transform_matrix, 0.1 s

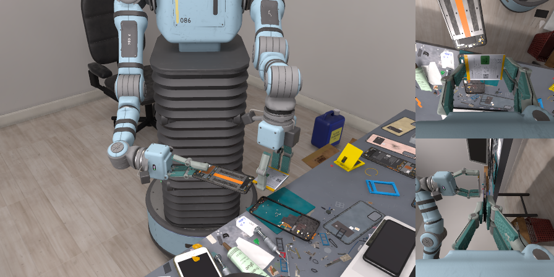R 484 0 41, 30 95 0, 0 0 -100, 5. L 553 162 75, 0 0 -100, -77 64 0, 76. Camera 1183 -4 568, -85 2 -53, 3 100 0
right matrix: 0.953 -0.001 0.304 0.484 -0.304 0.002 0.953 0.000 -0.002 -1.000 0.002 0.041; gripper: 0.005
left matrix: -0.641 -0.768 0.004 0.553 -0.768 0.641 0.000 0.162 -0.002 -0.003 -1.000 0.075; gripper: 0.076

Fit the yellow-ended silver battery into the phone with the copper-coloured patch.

right matrix: 0.952 -0.001 0.307 0.490 -0.307 -0.003 0.952 0.024 0.000 -1.000 -0.003 0.041; gripper: 0.000
left matrix: -0.886 -0.465 0.001 0.551 -0.465 0.886 -0.002 0.141 0.000 -0.002 -1.000 0.080; gripper: 0.070
